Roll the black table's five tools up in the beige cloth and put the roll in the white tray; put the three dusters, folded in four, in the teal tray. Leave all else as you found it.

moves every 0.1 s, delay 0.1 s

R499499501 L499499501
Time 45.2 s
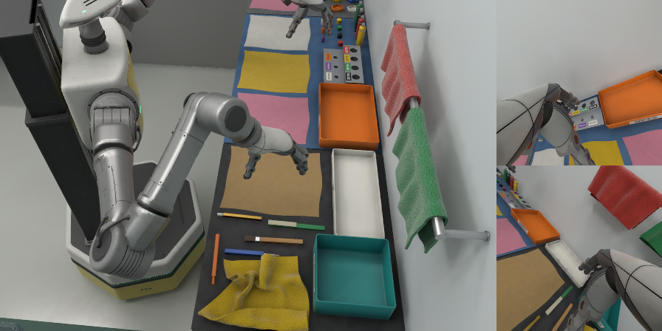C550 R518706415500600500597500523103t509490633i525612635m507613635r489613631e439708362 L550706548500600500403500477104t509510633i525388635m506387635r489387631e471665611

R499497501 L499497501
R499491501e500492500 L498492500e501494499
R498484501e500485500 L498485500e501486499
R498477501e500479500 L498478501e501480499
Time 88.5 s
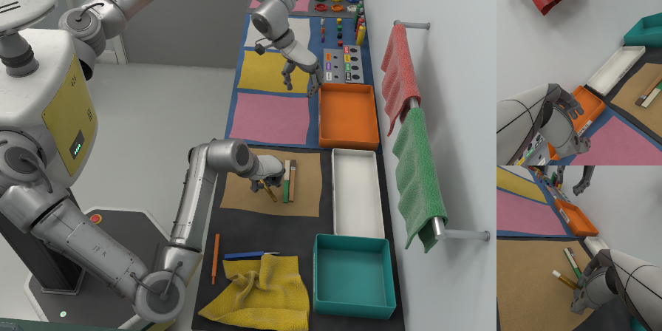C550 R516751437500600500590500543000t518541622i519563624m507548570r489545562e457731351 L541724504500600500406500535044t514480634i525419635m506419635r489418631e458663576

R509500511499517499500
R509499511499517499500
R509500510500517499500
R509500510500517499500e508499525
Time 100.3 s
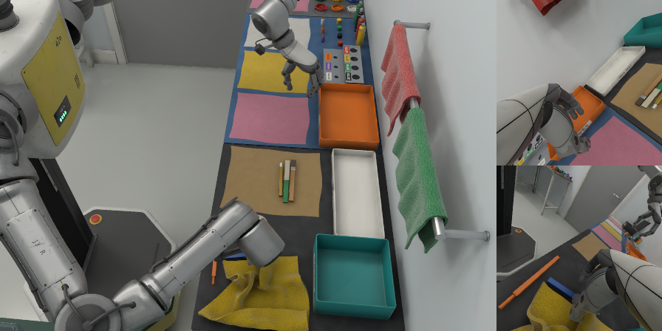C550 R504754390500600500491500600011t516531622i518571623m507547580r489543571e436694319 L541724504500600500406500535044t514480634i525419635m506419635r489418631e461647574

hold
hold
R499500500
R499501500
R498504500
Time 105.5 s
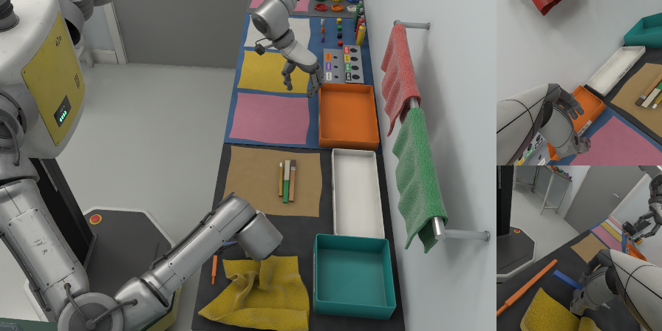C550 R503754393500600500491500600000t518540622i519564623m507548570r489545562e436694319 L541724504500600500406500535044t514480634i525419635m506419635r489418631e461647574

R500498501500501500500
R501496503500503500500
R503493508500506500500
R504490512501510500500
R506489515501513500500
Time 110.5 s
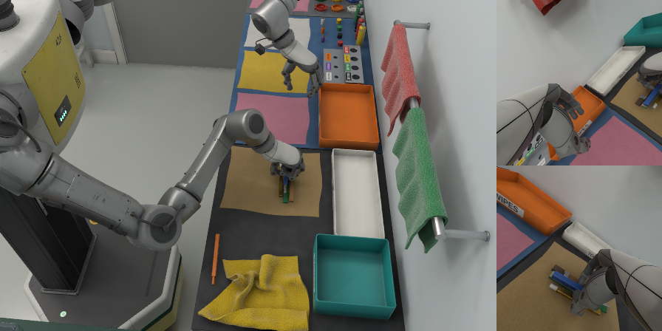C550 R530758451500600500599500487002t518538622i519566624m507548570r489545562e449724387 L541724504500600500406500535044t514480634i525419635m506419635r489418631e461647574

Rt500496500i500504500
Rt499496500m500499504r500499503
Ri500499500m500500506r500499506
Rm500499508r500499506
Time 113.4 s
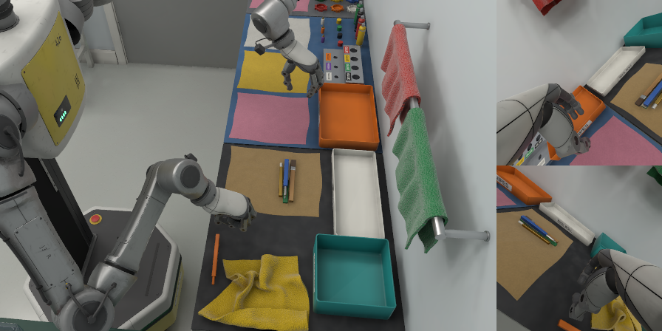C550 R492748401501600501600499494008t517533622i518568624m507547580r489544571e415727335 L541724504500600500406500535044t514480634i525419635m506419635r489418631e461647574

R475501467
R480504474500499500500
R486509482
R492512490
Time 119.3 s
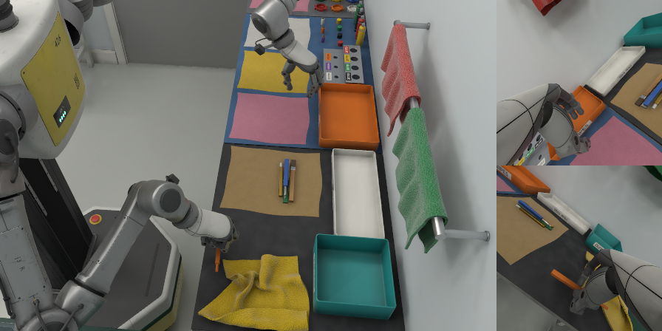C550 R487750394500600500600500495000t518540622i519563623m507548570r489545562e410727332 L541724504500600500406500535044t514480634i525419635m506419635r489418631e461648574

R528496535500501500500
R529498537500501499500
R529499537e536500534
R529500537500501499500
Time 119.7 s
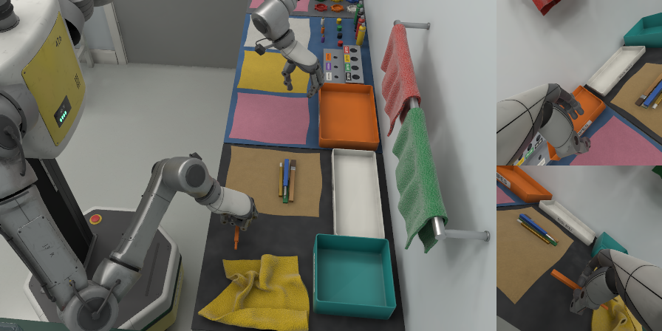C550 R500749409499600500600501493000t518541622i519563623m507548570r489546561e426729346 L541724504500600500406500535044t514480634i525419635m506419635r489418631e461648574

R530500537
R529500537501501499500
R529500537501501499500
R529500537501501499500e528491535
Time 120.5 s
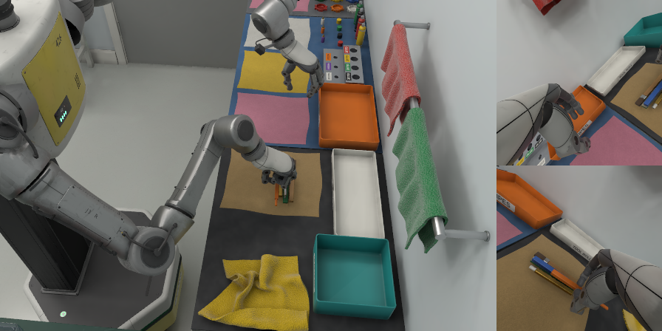C550 R526750441499600499600501490000t518541622i519563623m507548570r489546561e450722377 L541724504500600500406500535044t514480634i525419635m506419635r489418631e461647574

R517504522501501499500t500505498
R511506514t500504499
R506508507t499504499i500496499
R503508504t499504499
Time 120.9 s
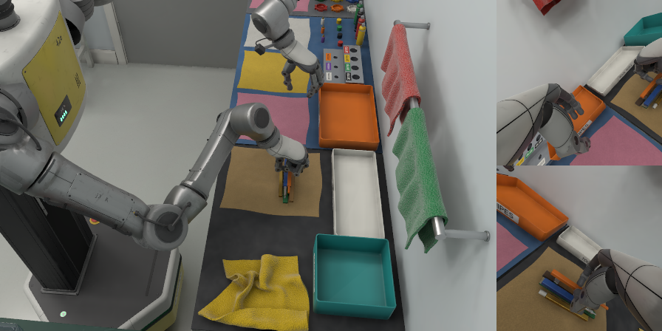C550 R533752450499600499599501489000t518541622i519563623m507548570r489546561e453719385 L541724504500600500406500535044t514480634i525419635m506419635r489418631e461647574

R501507502t500505499
R500506500t500505498
R500505500t500504498i501496498
R499504499t499504498
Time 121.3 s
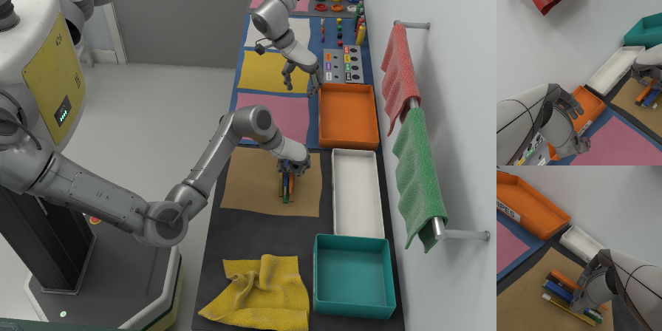C550 R534755451499600500599501489000t518541622i519563624m507548570r489546561e453720386 L541724504500600500406500535044t514480634i525419635m506419635r489418631e461647574

R499502499t499504498
Rt499504498
R499499499t499504499
Rt499504499
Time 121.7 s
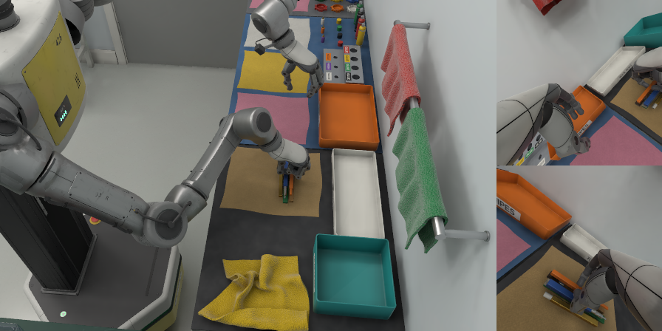C550 R534756451499600500599501489000t518540622i519563623m507548570r489546561e452720386 L541724504500600500406500535044t514480634i525419635m506419635r489418631e461647574

Rt499505499
Rt499505498
Rt499503499i500497499
Rt500501500i500499500
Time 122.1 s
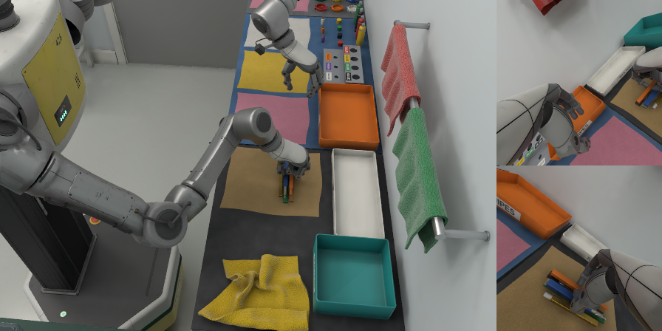C550 R534756451499600500599501489000t518541622i519563623m507548570r489546561e452720386 L541724504500600500406500535044t514480634i525419635m506419635r489418631e461647574

Rt500499500i500501500
hold
Rt500499500
Rt500499500i500501500
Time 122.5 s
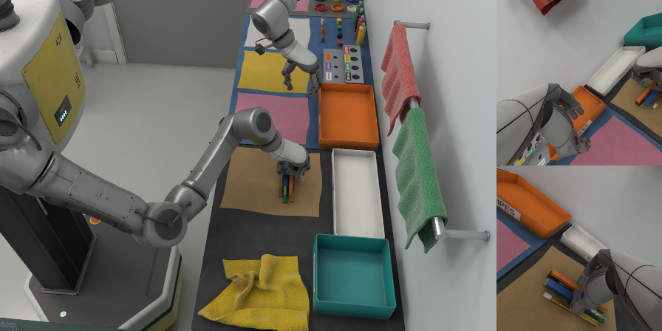C550 R534756451499600500599501489001t518539622i519564624m507548570r489546561e452720386 L541724504500600500406500535044t514480634i525419635m506419635r489418631e461647574

Rt500497500i500503500
Rt499493500i499505500m500499503r500499503
Rm500499506r500499505
Rt499495500i499502500m500500507r500499506
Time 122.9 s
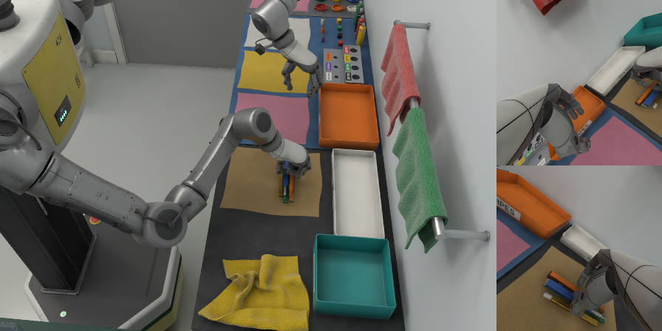C550 R534756451499600500599501489004t517537622i519567624m507548570r489546562e452720386 L541724504500600500406500535044t514480634i525419635m506419635r489418631e461647574

Rt500497500m500500506r500499506
Rm499500504r500499505
Rr500499503
Rm500500502
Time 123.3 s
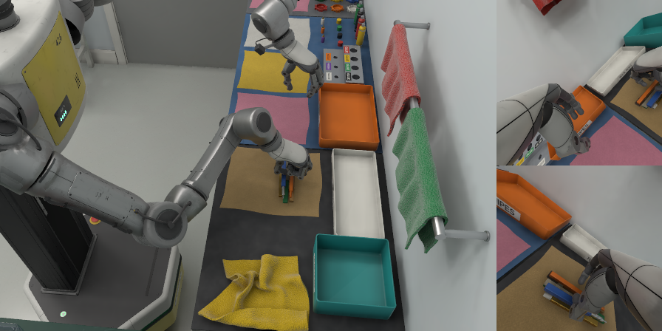C550 R534756451499600500599501489010t517532622i518569624m507547578r489544570e452720386 L541724504500600500406500535044t514480634i525419635m506419635r489418631e461647574

hold
hold
R499498499t500500501
R499496499
R500491498
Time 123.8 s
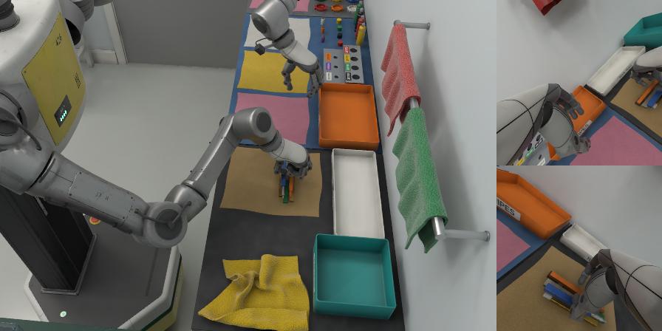C550 R534756451499600500599501489010t516531623i518569624m507547580r489544571e452720386 L541724504500600500406500535044t514480634i525419635m506419635r489418631e461647574

R500487497t500501500
R501485495
R502485491501500500500
R505487483502500500500
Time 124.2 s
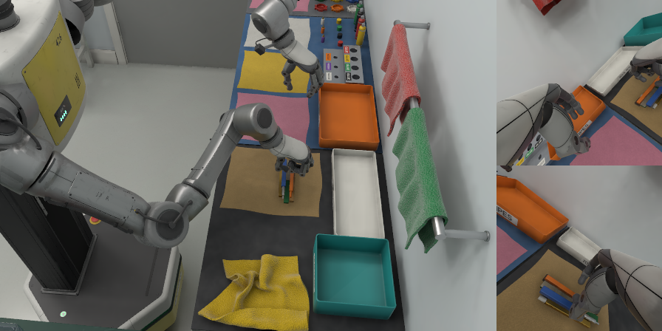C550 R535750449500600500599501489009t517532623i518569624m507547580r489544571e454719384 L541724504500600500406500535044t514480634i525419635m506419635r489418631e461647574

R507489475503500499500e503496480
R509491469503500499500
R511491467504500500500
R510492468504500500500
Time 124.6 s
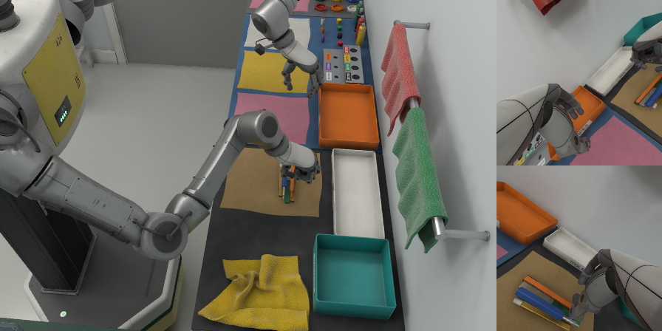C550 R539746438500600505599500489009t517532623i518569624m507547580r489544571e454718375 L541724504500600500406500535044t514480634i525419635m506419635r489418631e461647574

R509493472503500499500
R506495480502500499500
R503497489
hold
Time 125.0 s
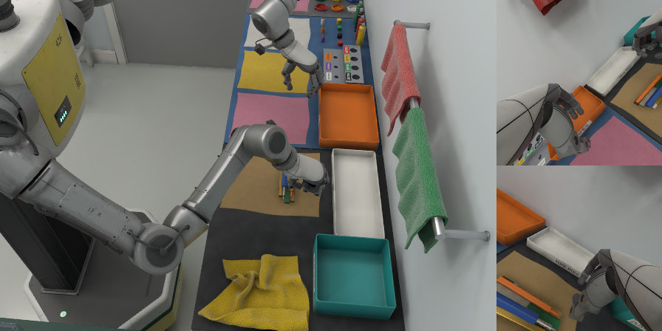C550 R542745429501600508599500489009t517532623i518569624m507547580r489544571e453717369 L541724504500600500406500535044t514480634i525419635m506419635r489418631e461647574

R499499498
R499499499
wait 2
Rt499497503i500505505m499500505r500500501
Rt497486509i498519511m499504522r500498514
Rt494470512i504533512m498528546r498511542
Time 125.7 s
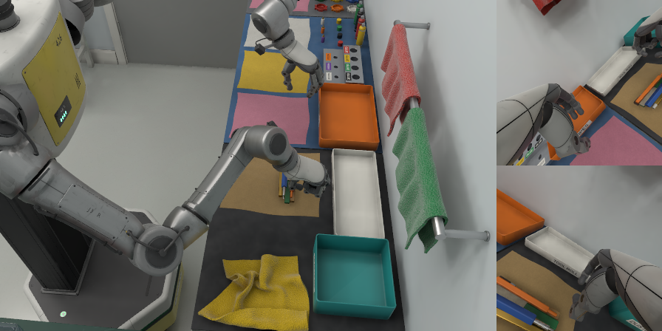C550 R542745429501600508599500489012t516531624i518572627m507546583r489543572e453717369 L541724504500600500406500535044t514480634i525419635m506419635r489418631e461647574

Rt494465507i505535505m498554548r498541557
Rt495471501i507520501m500559531r497568544
Ri505509499m502540510r500559519
Ri503504500m502518501r502528502
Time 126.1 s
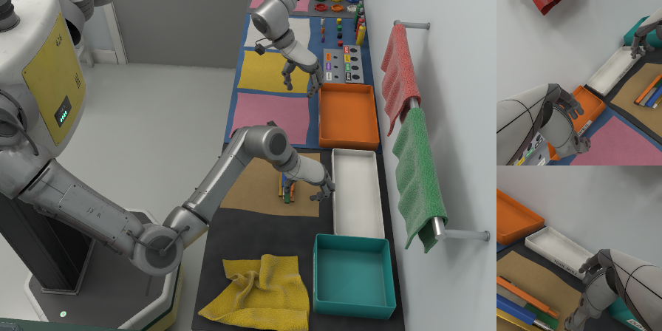C550 R542745429501600508599500489089t510496634i522609636m505594635r487579630e453717369 L541724504500600500406500535044t514480634i525419635m506419635r489418631e461647574

Rr502511498
Rt500503501i500499500m500498500r501501499 Lt500499500i500501500m500501500r500502500
Rt501507500i500496500m500493499r500497499 L499499498t501496500i500504500m500505500r500505500
Rt502510501i500493500m500490500r500491500 L499501496499499500500r500505500
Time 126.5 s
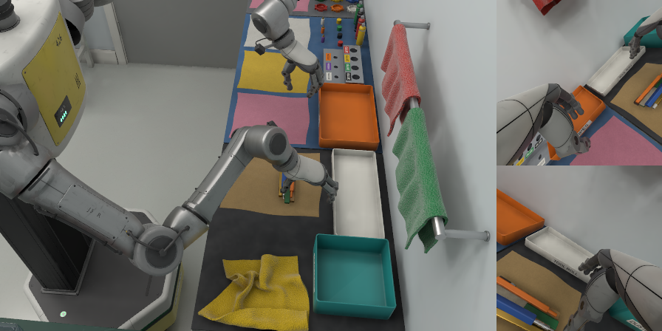C550 R542745429501600508599500489103t509490633i525610635m506611636r489611631e453717369 L541724504500600500406500535044t514480634i525419635m506419635r489418631e461647574

R500499498t502510500i500494499m500490500r500490500 L501503492499498500500i500504500m500505500r500505500
R500500498t502510500m500489500r500489500 L502506488499498500500t500497500i500504500m500503500r500504500
R500500497t502510500i500495499m500489500r500489500 L503507485499497500500
R500500497t502510500i500493500m500489500r500489500 L503508484499497500500t500497500m500501500
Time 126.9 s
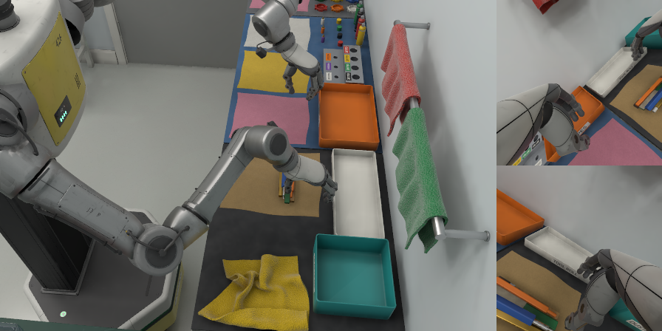C550 R542745429501600508599500489077t511505634i525601636m506597635r489598631e453717369 L542727501500600499405500532034t514475634i525425635m506425635r489425631e464650572

R501500497t502510500i500490500m500489500r500489500 L503508483499497500500t500499500
Rt502510500i500489500m500489500r500489500 L502509483499497500500t500492498i500505499m500503499
R500500498t502510500i500489500m500489500r500489500 L503509483499497500500t500499500i500501500m500501500
R500500498t501509500i500489500m500489500r500489500 L503509484499496500500t500497500i500502500
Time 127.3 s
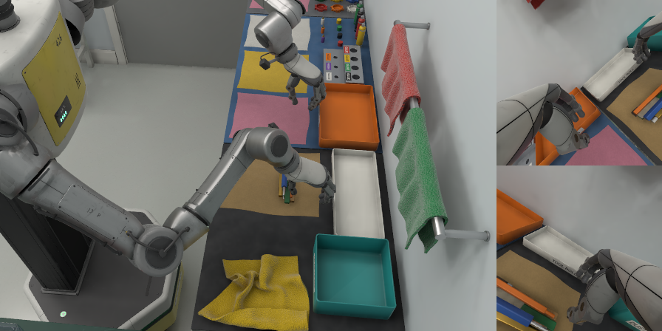C550 R543745428501600508599500489052t513517634i525589636m506583635r489584631e453717368 L544731494499600497404500528027t515471633i525428635m506427635r489426631e468653567

R501500497t501509500i500489500m500495500r500495500 L503508484t500493499i499504499m500502500
Rt500502500i500494500m500496500r500496500 L503508483499497500500t500502500i500499500m500499500
R500500498t500503500i500494500 L503508483499496500500t499503501i500497501
R500500498i500498500 L503509483
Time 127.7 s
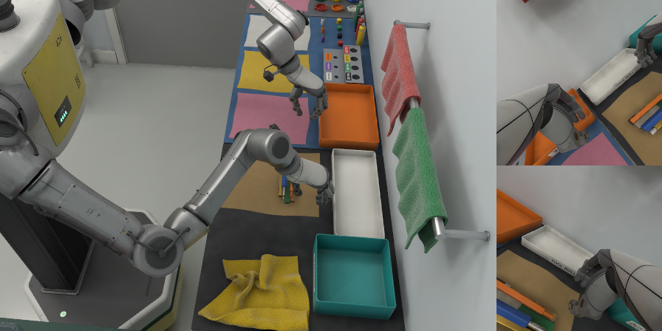C550 R544746427501600508599500489035t514525634i525577636m506575636r489576631e453717368 L546735487499600495403500523024t516469633i524430635m506428635r489426631e472656561

R501500497t501509498i500494499m500497499 L503509484499497499500
Rt500501500i500498500m501500500 L503509484499496499500
R500500498t500500501 L503508483499496500500
R500500498t499497501m500501500 L503508483499497500500
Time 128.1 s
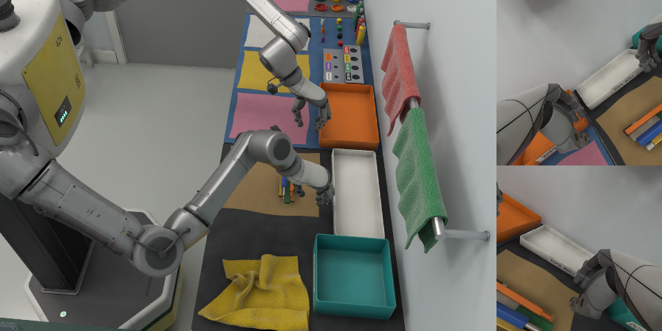C550 R544746426501600508599500489027t515529634i525573635m507573635r489575631e453717368 L548739480499600493402500518030t515472634i525426636m506426635r489426631e476660555

R501500497 L503509484499497500500
L503509484499497500500
R500501498 L503508485499497500500
R500502498 L503509487
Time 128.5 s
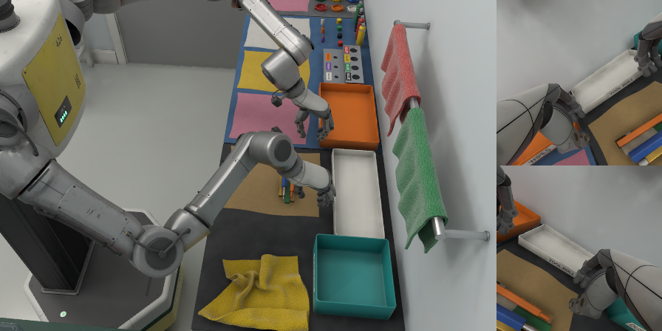C550 R545746426501600508599500489030t515527634i525573636m506573635r489575631e453717368 L549743474499600492401500514030t515472634i525426636m506426635r489426631e479663549

R501505498 L502511490500498500500
R501508499 L501512494
R500510500 L501512497
R500511500 L501512499500500499500
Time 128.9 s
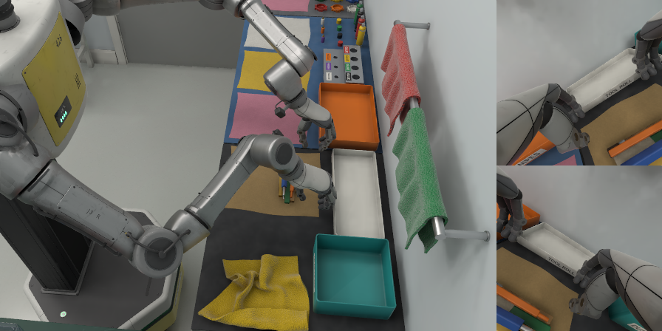C550 R546749425501600508599500489030t515527634i525573636m506573635r489575631e452718368 L551748470498600491401499511030t515472634i525426636m506426635r489426631e480667545

R500511499 L500511499
R500509499 L500509498
R500506499 L500506499
L499503500
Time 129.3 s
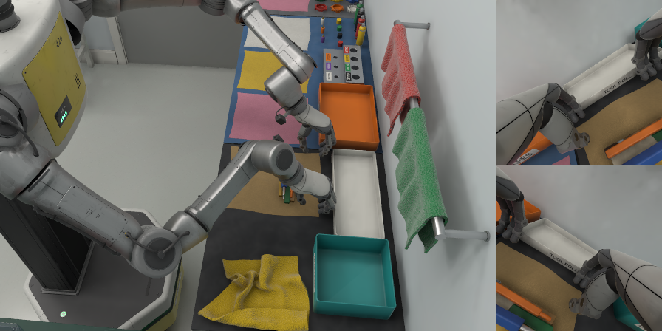C550 R546754425501600508599500489030t515527634i525573636m506573635r489575631e451719369 L551753470499600491401500511030t515472634i525426636m506426635r489426631e480669544

R499500500 L499501500
hold
hold
hold
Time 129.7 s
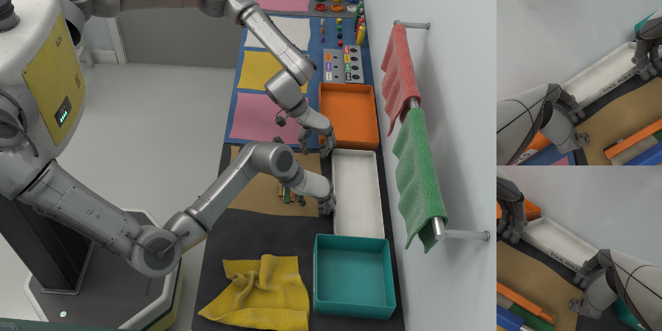C550 R546755425501600508599500489030t515527634i525573636m506573635r489575631e451719369 L552754470499600491401500511030t515472634i525426636m506426635r489426631e480670544

hold
R499500499 L499500499
R500502499e502497500 L499502499
R500504499e502497500 L498505500
R500505499 L498506500
R499506499 L499506500
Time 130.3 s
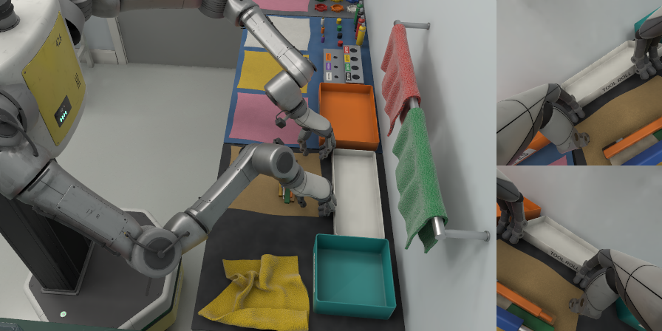C550 R546756425501600508599500489030t515527634i525573636m506573635r489575631e451719369 L551756470499600491401500511030t515472634i525426636m506426635r489426631e480671543

R499505499 L499505499
R499503499 L499504499
R499502500 L499503499
R499502500 L499502500
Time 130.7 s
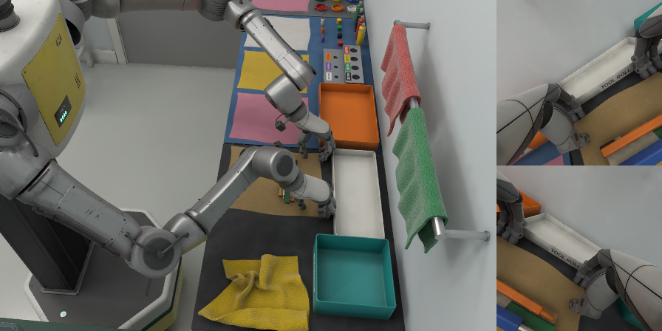C550 R547758425501600508599500489030t515527634i525573636m506573635r489575631e451719369 L552758470499600491401500511030t515472634i525426636m506427635r489426631e480672542

hold
R499502499 Lm500500501
Rt500501500
Rm500501501
hold
Lm500499501
Rt500502500i500498500m500499501r500498500 Lt500498500i500502500m500501501r500502500
Rt500504499i500497499m500500501r500495500 L498501500t500496499i500503499r500505500
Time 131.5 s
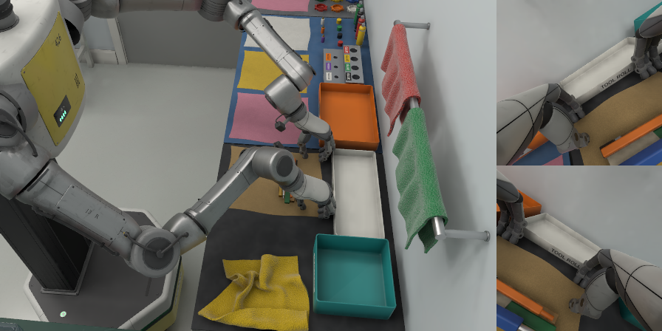C550 R547758425501600508599500489029t515527634i525573636m506573635r489574631e451719369 L552758470500600491401501511029t515472634i525427636m506427635r489426631e480673542

R498502500t501511498i500494499m500498500r500493500 L497502500t501490498i500507499m500502500r500506500
R496502500t502520495i499489497m500495499 L496502500t502481495i499511497m500505498r500505500
Rt502525491i499486495m500492497 L495502500t501482495i499510497m500506498
R496502500t502521492i499488496m500492498r500497500 L495501500t501482493i499510496m500507498r500502500
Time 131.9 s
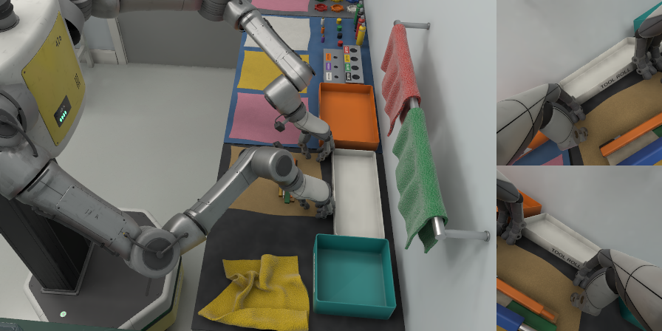C550 R546759425501600508599499489003t518546630i524561633m506569634r489567631e450720369 L551759470500600491401501511005t518456630i524438633m506430634r489433631e480673543

R495501500t500509497i499494499r500497500 L496500500t500490496i500506498m500505499r500503500
Rt499507498i499494499m500497500r500497500 L496500500t497514505i501493503m500497502r500501500
R496500499t500509496i499491497m500496499r500497500 L496499500t497512506i501496503m500499502r500503500
R496500499t500511495i499490496m500495499r500496500 L496499500t498509505i501498502m500501502r500505500
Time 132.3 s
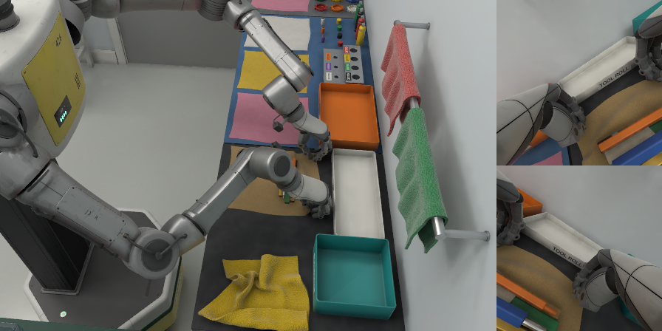C550 R545759425501600508599500489000t519550629i524560633m506563633r489564631e449720368 L550759470499600491401500511010t517460633i525435635m506433634r489435631e480673543

R496500500t500511495 L496500500t500500502i500502501
R497500500t500511496i498490497r500497500 L495501500t501496501i500504501m500504501r500505500
R497500500t500511495i498489496m500498500r500498500 Lt501495500i500504500m500504500r500505500
R497499500t500512495i498488496r500498500 L496501500t501495500i500506500m500504501r500505500
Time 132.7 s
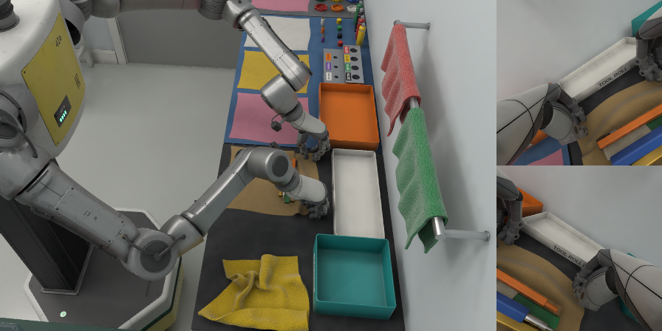C550 R544759425501600508599500489000t519551629i524560634m506560632r489561631e449721368 L549758470500600491401501511007t517459635i525438636m506435635r489440631e479672544

Rt500512495i499487496m500497500r500498500 Lt501495499i500507499m500505500r500505500
Rt500513495r500498500 Lt501495500i500506500r500505500
R499500500t498490505i501502501m500503503r500497500 L498502500t501496500i500506499m500505500r500504500
Rt498493505i500499501m500500503r500495500 Lt501495500i499506499m500505500
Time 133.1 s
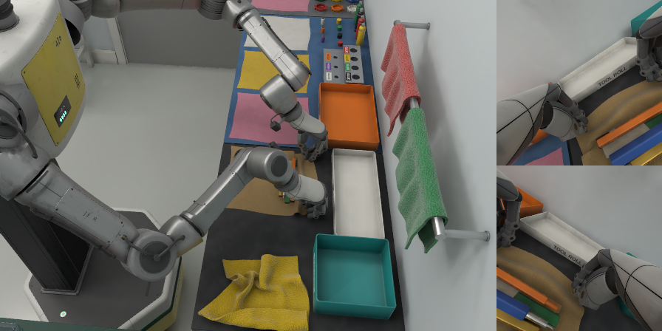C550 R543759425501600508599500489000t519550631i525560635m507558633r489558631e449721368 L549758470499600491401500511000t518455635i526444636m506440635r489447632e479672544

Rt499495504i500497501m500499502r500495500
Rt500501501m500498501r500495500 Lm500505500
Rt501504500i500494500m500497501 Lm500505500
Rt501505500i500494499m500496501r500498500 Lm500503500
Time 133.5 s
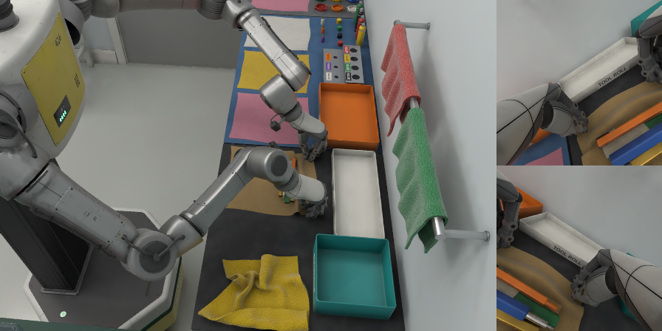C550 R543758425501600508599500489000t518545635i525557636m506557635r489552631e449721368 L549758470499600491401500511000t518455636i526445636m507444636r489448632e479672544

R499499500i499494499 L499500500t502487495i498508497m500502498
R499500500t501511496i498493497m500498499 Lt503477491i496513495m499505497
Rt503522491i496486495m500495497 Lt504470487i495517493m499507496
Rt504533485i495482492m499492496 Lt503472488
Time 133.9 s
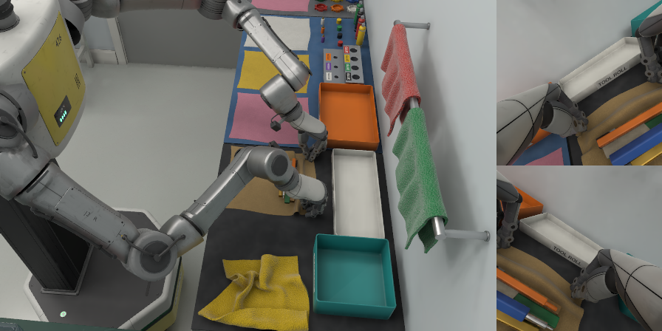C550 R544758425501600508599500489000t518545635i525554636m507554635r489552631e449721368 L549758470499600491401500511000t518452635i525444636m506445635r489448632e479672544

Rt504532485 Lt503473488
Rt504531486 Lt503474487m500503498
Rt503529487 Lt503474488
Rt503529486 Lt503475488
Rt503528486 Lt503475488
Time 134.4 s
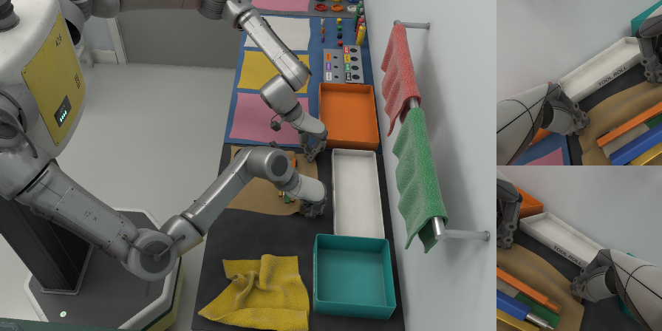C550 R543759425501600508599500489000t518550634i526556636m506550634r489552631e449721368 L549758470499600491401500511000t519446633i530446636m506451632r489448632e479672544

Rt503528486 Lt503475488
Rt503527487i495481492m500496498 Lt502476488
Rt501515493i498493497m500503499r500506501 Lt500489494i493508496m500494501r500494500
R500500499t498493499i500505499m501511501r500511500 Lt497511500i495493500m500489502r500489500
Rt497482500i501514499m501524504r500523502 Lt496521501i495488499m501478504r500477502
Rt497482500i500516499m501519502r500516500 Lt497519501i497489499m501481503r500484500
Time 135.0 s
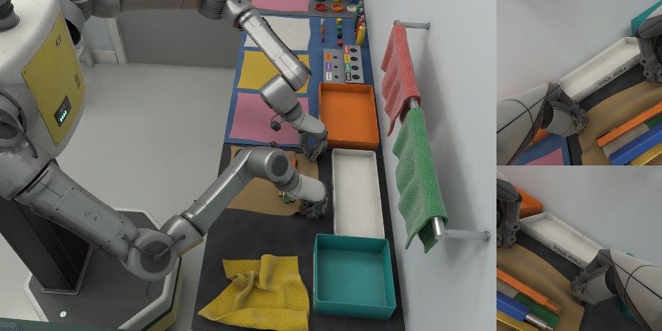C550 R544759425501600508599500489000t517544634i525560636m506561634r489563632e449721368 L549758470499600491401500511000t518454633i526440636m506440634r489437632e479672544

Rt497484501i499517499m500513501r500510499 Lt497518501i499488500r500491499
Rt499493500i499506500m500509501 Lm500494500r500498499
Rt499496500i500501500 Lm500497501
Rm500506501 Lm500497501r500499500
